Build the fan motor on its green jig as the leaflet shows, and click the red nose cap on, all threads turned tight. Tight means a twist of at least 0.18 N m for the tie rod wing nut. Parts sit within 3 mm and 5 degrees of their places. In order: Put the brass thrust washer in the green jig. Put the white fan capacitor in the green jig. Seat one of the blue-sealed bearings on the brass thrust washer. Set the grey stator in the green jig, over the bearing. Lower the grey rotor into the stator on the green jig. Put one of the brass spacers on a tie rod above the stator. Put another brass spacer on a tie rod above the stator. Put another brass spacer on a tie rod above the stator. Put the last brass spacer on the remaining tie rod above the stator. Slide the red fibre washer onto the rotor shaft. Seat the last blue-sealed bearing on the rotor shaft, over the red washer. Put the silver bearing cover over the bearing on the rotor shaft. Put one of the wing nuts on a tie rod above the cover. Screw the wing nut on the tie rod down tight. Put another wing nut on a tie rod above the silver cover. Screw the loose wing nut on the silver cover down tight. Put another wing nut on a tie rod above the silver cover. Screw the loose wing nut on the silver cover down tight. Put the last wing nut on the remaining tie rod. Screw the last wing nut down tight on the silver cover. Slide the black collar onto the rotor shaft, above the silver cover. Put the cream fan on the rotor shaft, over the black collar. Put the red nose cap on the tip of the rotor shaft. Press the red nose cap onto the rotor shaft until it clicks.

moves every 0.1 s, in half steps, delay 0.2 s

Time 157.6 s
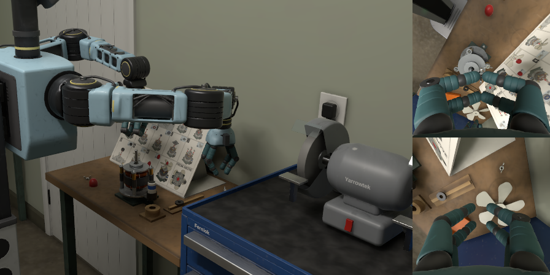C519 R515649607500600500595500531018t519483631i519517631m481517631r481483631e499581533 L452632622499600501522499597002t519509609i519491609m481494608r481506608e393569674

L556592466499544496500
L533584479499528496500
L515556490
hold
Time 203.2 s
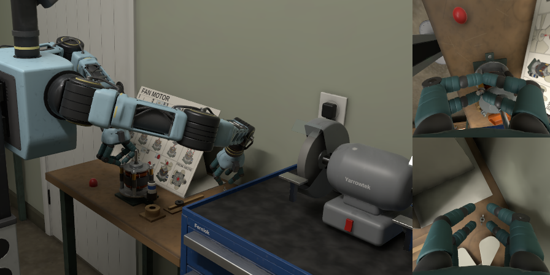C519 R521666633485587547595500531018t519483631i519517631m481517631r481483631e497597540 L437655621510599498583493556000t519507605i519495604m481491609r481510609e386577679

Lt500491493i500512490m500516486r500483486
Lt500485487i500520480m500523477r500477476
Lt500487488i500518482m500523475r500477474
Lt500491493i500512489m500521478r500478477
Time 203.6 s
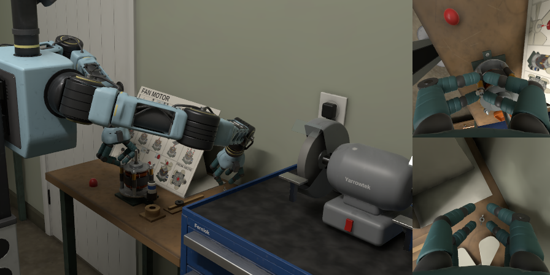C519 R521666633485587547595500531018t519483631i519517631m481517631r481483631e497596540 L437655621511599497587492549000t519509606i519493605m481490609r481510609e386576680

Lt500494496i500508494m500518483r500481482
R498504498 Lt500496497i500506495m500517485r500483484
R497518496 L498498498t500503500i500498500m500509492r500490491
R497530496 Lt500512504i500487505m500498499r500501498
R497534496 L498496498t500515505i500483506m500494501r500506500
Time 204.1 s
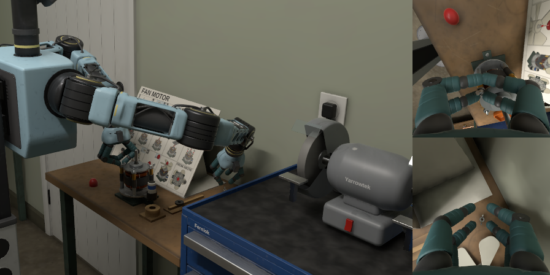C519 R521667633485587547595500531018t519483631i519517631m481517631r481483631e497596540 L437655621512599497586491550000t519506604i519496603m481491609r481510609e386576680

R497528496 L498488498t500511504i500486506m500493501r500507500
L498474498t500504502i500493503m500493501r500506500
L498462500m500496500r500504500
L498458500t500498500i500501500m500499500r500501500
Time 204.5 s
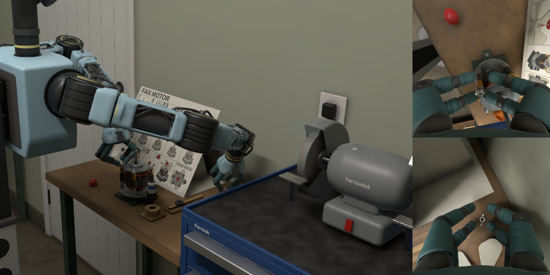C519 R521672632484587547595500531018t519483631i519517631m481517631r481483631e496599541 L437654621511599497587492549020t519519609i519483608m481486609r481514609e386576680

R498500500 L498464500m500501500r500499500
Lt500498500
L498488498i500501500
Li500501500
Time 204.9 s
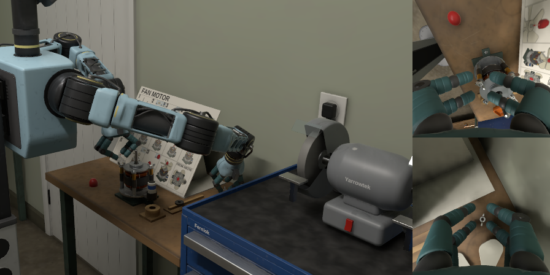C519 R521673632485587547595500531018t519483631i519517631m481517631r481483631e496599541 L437648621511599497587492549021t519519609i519481609m481483609r481517609e385573680

Lt500499500i500501500
hold
L498500500t500499500i500501501
Rr500501500 Lt500504506i500497507m500496506r500504506
Lt500518517i500482518m500482517r500519518
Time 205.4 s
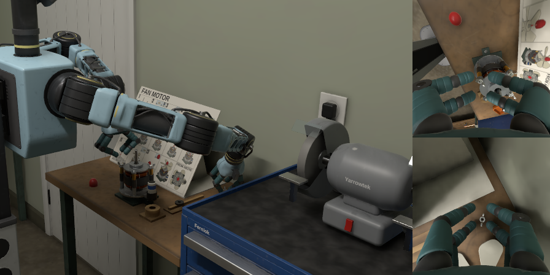C519 R521673632485587547595500531018t519483631i519517631m481517631r481483631e496599542 L437647621511599497587492549018t519517609i519483609m481484609r481516609e385572680

Lt500535522i500464522m500463522r500537522
Lt500540516i500456516m500456516r500544516
Lt500532506i500468508m500468508r500532508
Lt500518499i500480500m500480500r500520500
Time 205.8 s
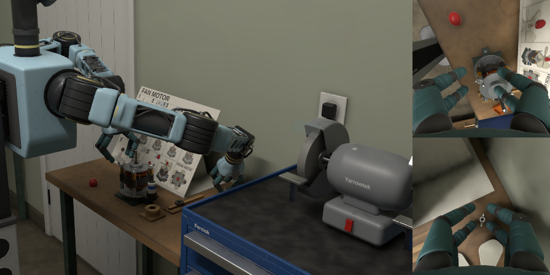C519 R521673632485587547595500531018t519483631i519517631m481517631r481483631e496599542 L437647621511599497587492549063t519541629i519461628m481462628r481539628e385572680

hold
Lr500504499
Rt500504500i500496500m500496500r500505500 L496498501t500496500i500504500m500504500r500496500
Rm500495500 L493490505500494500500t500487500i500512500m500512500r500488500
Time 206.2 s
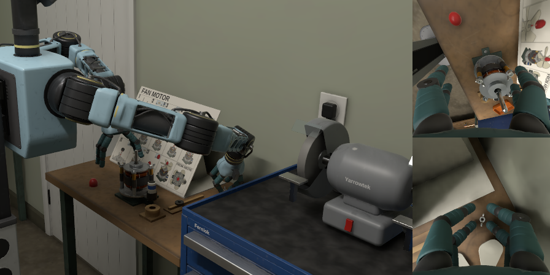C519 R521673632485587547595500531018t519483631i519517631m481517631r481483631e496599542 L437647621511599497587492549112t519566631i519435631m481435631r481565631e385572680

Rt500504500i500496500r500505500 L485482510500486500500t500487500i500512500m500512500r500488500
Rt500504500i500496500m500495500r500505500 L482476515500480502500t500488500i500511500m500511500r500489500
Rt500504500i500496500m500495500r500505500 L476474518500476502500t500488500i500511500m500511500r500489500
Rt500504500i500496500m500495500r500505500 L471478524501470504500t500488500i500511500m500511500r500489500
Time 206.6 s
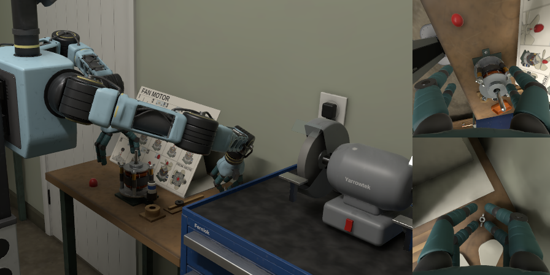C519 R521673632485587547595500531009t519487631i519513631m481512631r481488631e496599542 L436645622511599497584492554090t519552631i519446631m481447631r481554631e383571681

Rt500504500i500496500m500495500r500505500 L466482529501462504500t500488500i500511500m500511500r500489500
Rt500504500i500496500m500495500r500505500 L462486534501456506500t500488500i500511500m500511500r500489500
Rt500504501i500496501m500499500r500501500 L459490536501454506500t500488500i500511500m500511500r500489500
Rt500501500i500499500m500498499r500502499 L459494536499454506500t500489500i500511500m500511500r500489500
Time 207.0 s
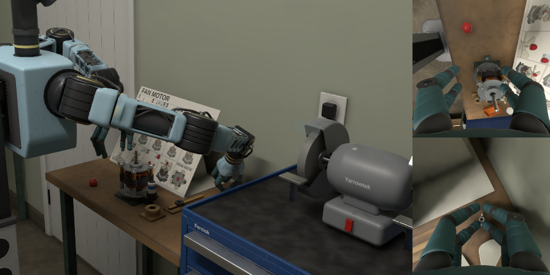C519 R521673632485587547595500531001t519492631i519509631m481508631r481491632e496599542 L432642626510600499574493567067t519540631i519457632m481457631r481543631e379570683

R498498498t500502499i500495498m500493497r500507497 L457496536499454506500t500495500i500511500m500511500r500489500
R495476495t500503497i500494496m500492496r500508496 L459500536499452506500t500496500i500505500m500505500r500495500e455498512
R492448485502498500500t500504498i500493497m500491497r500510497 L459506536499452506500i500505500m500505500r500495500e453498513
R485418464t500503499i500496498m500493497r500508497 L459510536499452506500t500496499i500505499m500505499r500495499
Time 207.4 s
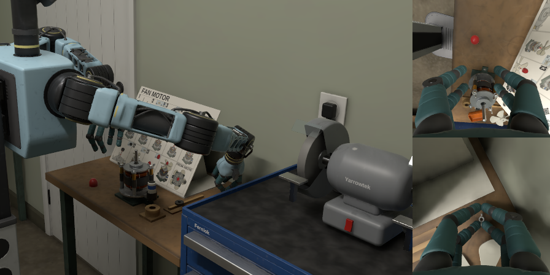C519 R521673632485587547595500531000t519493631i519507631m481508631r481492631e496599542 L425641632507600501554496584044t519529631i519469632m481469632r481531632e371570686

R473400441500496500500m500493498 L456516534499454506500t500499500i500503500m500503500r500497500
R455398424500494500500r500507497 L460524532499458506500
R433408414500492500500 L464532529499462504500
R409426416500492502500 L467540527499466504500t500501500
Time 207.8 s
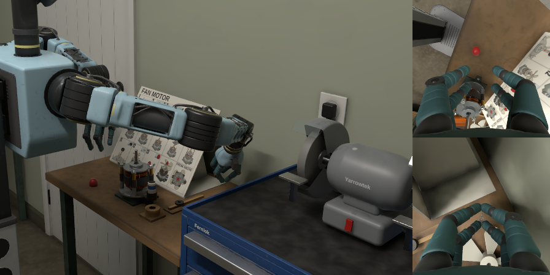C519 R518660626485587548595499532000t519494631i519506631m481508632r481493632e498594533 L419643638503600501530498595037t519526631i519473631m481473631r481527631e363570688

R393440418498490502500e482462404 L473544524498470502500
R382452422498490502500 L478544517500476502500
R374458425498488502500 L484540512500484502500
R368466436498488502500 L489536508500490502500
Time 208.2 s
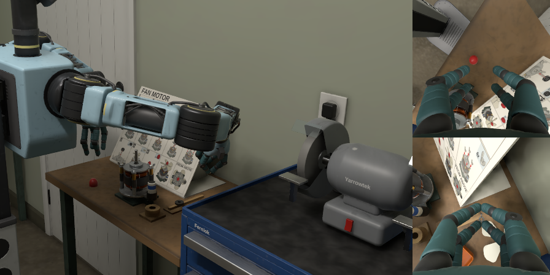C519 R502647611483587547593499536000t519494631i519507631m481508632r481493632e495586511 L413650643501600500510500600038t519527631i519473632m481473632r481527631e356574689

R362472451498488502500t500502499 L493530505500494500500
R357482472498488502500 L494522503500496500500
R353492492498488502500
R352500509500490502500
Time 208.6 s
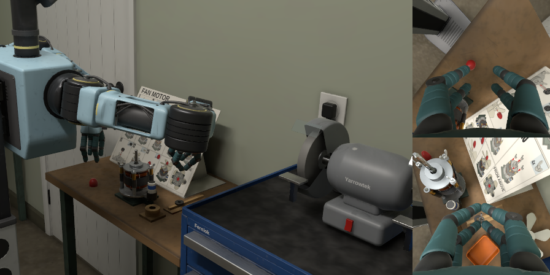C519 R484642603480587546591499541000t519494631i519507631m481508632r481493632e492584503 L412655644500600500505500600038t519527631i519473632m481473632r481527631e355577689

R355506518500490502500
R374506520500492502500
R399504516500492502500
R435502509e514506540
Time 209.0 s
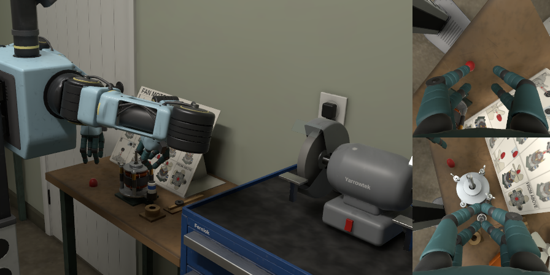C519 R460643604478587544589499546000t519494631i519507631m481508632r481493632e493585505 L412656644500600500504500600038t519527631i519473632m481473632r481527631e355577689

Ri500497498
hold
Rt500502499
R498500498
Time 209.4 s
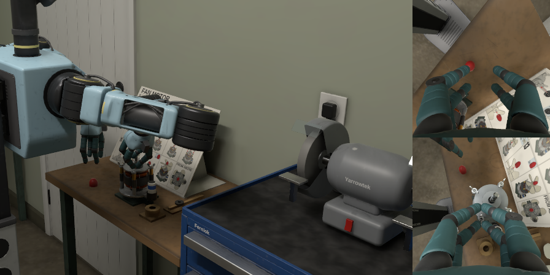C519 R450643606476587544588500548000t519494631i519507630m481508632r481493632e496587513 L412656644500600500505500600038t519527631i519473632m481473632r481527631e355577689

Ri500496499
R498502500
R498508500
R498514502
R498516500
R498514500
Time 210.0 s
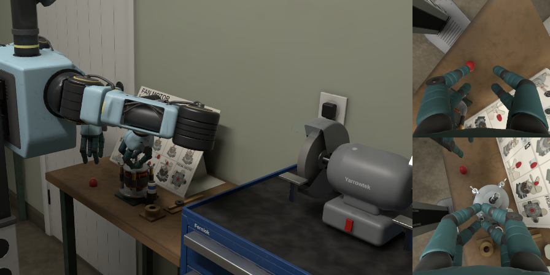C519 R450644606476587544587500548000t519494630i519507631m481508632r481493632e496587513 L412656644500600500505500600038t519527631i519473632m481473632r481527631e355577689

hold
hold
hold
hold
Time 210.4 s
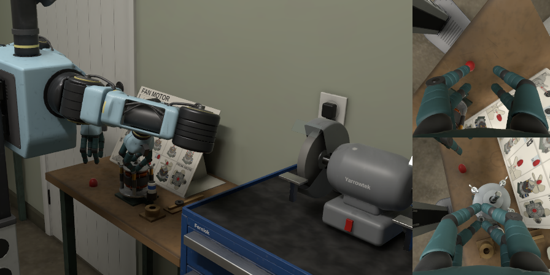C519 R450646606476587544587500548000t519494631i519507631m481508632r481493632e496588514 L412656644500600500505500600038t519527631i519473632m481473632r481527631e355577689

Rt500494502i500504502m500501500r500499501
Rt500480505i500524506m500520505r500480505
Rt500461505i500537505m500542503r500458504
Rt500454501i500548500m500550500r500454501
Rt500465498i500535498m500537497r500458496
Rt500475495i500529495m500527494r500472494
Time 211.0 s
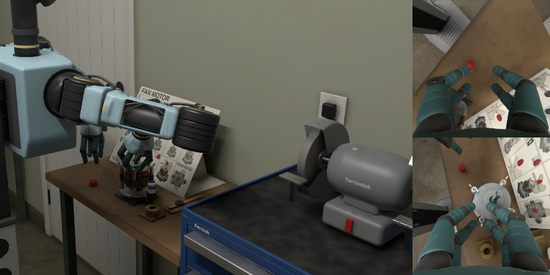C519 R450646606476587543587500549032t519476635i519523636m481522636r481478636e496588514 L412656644500600500505500600038t519527631i519473632m481473632r481527631e355577689

hold
Ri500510497
R500498498t500502499i500499498m500498499r500502499
R498484498t500511499i500490499m500489500r500511500
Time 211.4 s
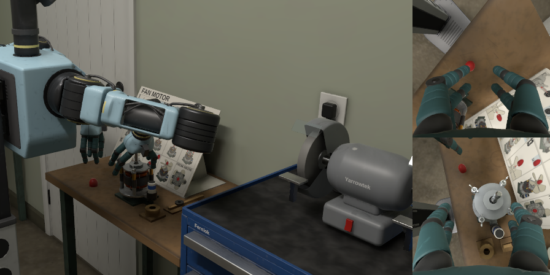C519 R450646606476587544587500548112t519436632i519563632m481564632r481436632e496588514 L412656644500600500505500600038t519527631i519473632m481473632r481527631e355577689

R498468498m500488500r500512500
R498456498498492500500t500511500i500489500m500489500r500511500
R498454498498484498500t500512500i500489500m500489500r500511500
R500456498495472497500t500512495i500489498m500489497r500511497
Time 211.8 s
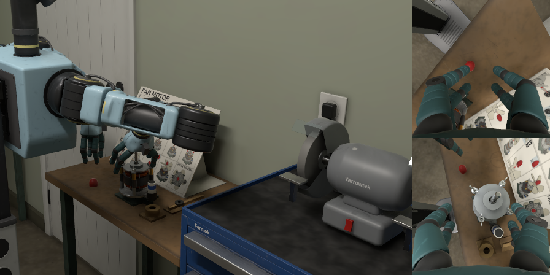C519 R450644606476587544587500548097t519444631i519557631m481556632r481444632e496587513 L412656644500600500505500600038t519527631i519473632m481473632r481527631e355577689

R500458498493462495500t500511491i500489494m500489493r500511493
R500462498493450493500t500517482i500488487m500487486r500513486
R500468498491440491500t500514485i500484483m500484483r500516483
R500470498491434491500t500511488i500486485m500487486r500513486
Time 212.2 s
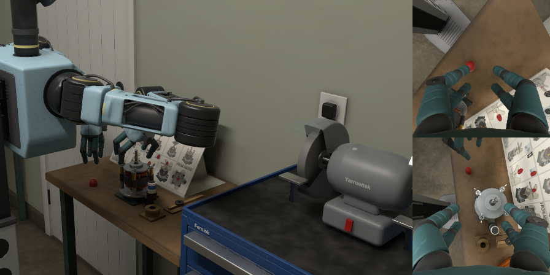C519 R450637606472588538581500559070t519458627i519545630m481544629r481456629e496584515 L412656644500600500505500600038t519527631i519473632m481473632r481527631e355577689

R497472496490430489500t500508493i500489489m500490489r500510489e512480557
R497474496492430489500t500508496i500491493m500492493r500508493 Le502494500
R497476496494428487500t500510498i500492496m500492496r500508496
R497478496496430486500t500506499i500491497m500491498r500510498
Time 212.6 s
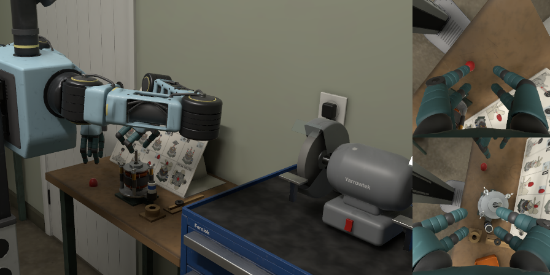C519 R450631605465592520551500586036t519475610i519527612m481527612r481473612e499581524 L412656644500600500505500600038t519527631i519473632m481473632r481527631e355577689

R497480496496430486500t500505500i500494499m500494500r500506500
R497486496498430486500t500505500i500494500m500495500r500505500
R497490496498430486500t500504500i500495500m500495500r500505500
R497496496502430486500t500501499i500498499m500497499r500503499
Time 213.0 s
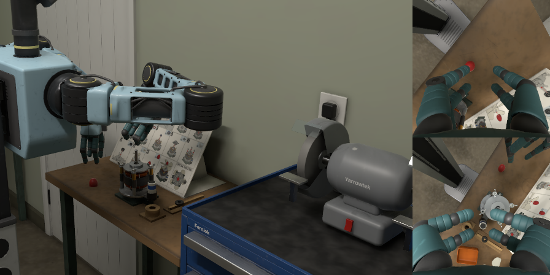C519 R450628604467594506518500598021t519482609i519519609m481519609r481482609e499580531 L412656644500600500505500600038t519527631i519473632m481473632r481527631e355576689

R497500494502430486500t500506495i500489493m500489493r500511493
R497508494504430485500t500503499i500496498m500496498r500504498
R497514494504430485500t500507496i500490494m500491494r500509494
R497522494506430485500t500497503i500503503m500503503r500496503e498498529
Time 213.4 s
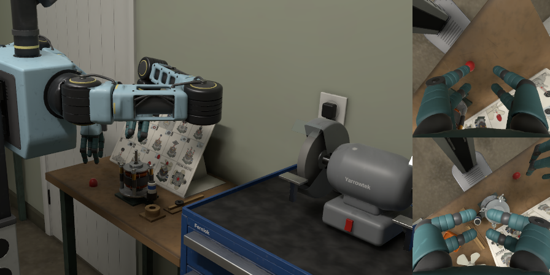C519 R450628604474596495478500598012t519487608i519514608m481514608r481486608e499579539 L412656644500600500505500600038t519527631i519473632m481473632r481527631e355576689

R497528492508430487500e497500523
R497532492508428489500
R497536492510430488500r500497502 L500500498
R497538492511430490500
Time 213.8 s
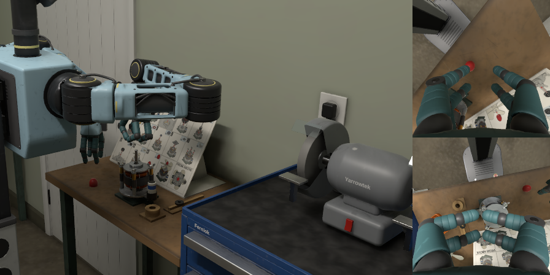C519 R450631603485598490442500581006t519488608i519511607m481510607r481489607e499579544 L412656644500600500505500600038t519527631i519473632m481473632r481527631e355576689

R497540492513430492500
R499540492513430492500
R499540492513432494500
R499540492512438496500
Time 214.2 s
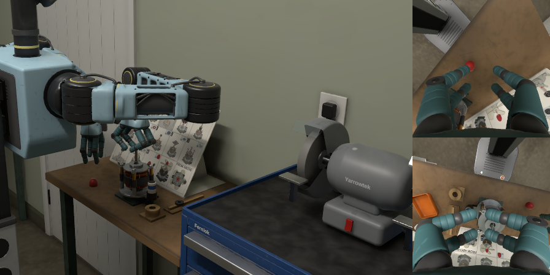C519 R450637602494599491415500552011t519486609i519513609m481513609r481486609e498581545 L412656644500600500505500600038t519527631i519473632m481473632r481527631e355576689

R497540494510444497500e503510490
R497542494508456497500
R499540496506470499500
R499530496504484499500
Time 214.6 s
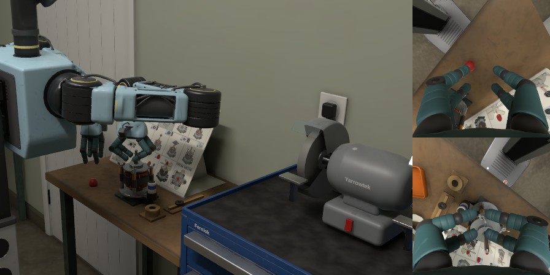C519 R450644601499600497402500518011t519486609i519513609m481513609r481486609e498584544 L412656644500600500505500600038t519527631i519473632m481473632r481527631e355576689

hold
hold
hold
R498500498
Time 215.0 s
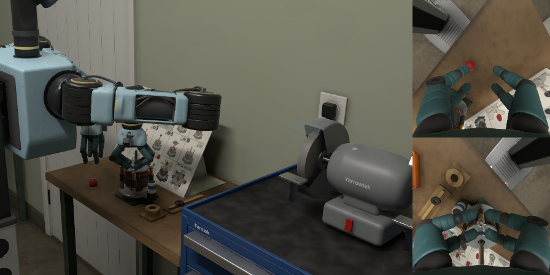C519 R450649601500600500400500505011t519486609i519513609m481513609r481486609e498585543 L412656644500600500505500600038t519527631i519473632m481473632r481527631e355577689

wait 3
R500500498
hold
hold
R484500490t500505500i500496500m500496500r500505500
R471502484502500500500
R469506484t500505500i500495500m500495500
R480510491t500505500i500495500m500495500r500505500
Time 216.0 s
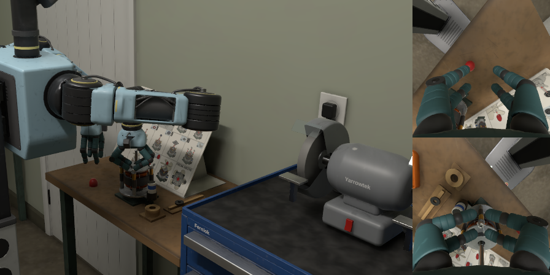C519 R450650600500600500400500505010t519487609i519513609m481513609r481487609e498586542 L412656644500600500505500600038t519527631i519473632m481473632r481527631e355577689

R491514495t500505500i500496500m500495500r500505500
R496516499i500495500
R493512511t500502499i500498499m500498499r500502499
R491508523t500502498i500497498m500497498r500503498
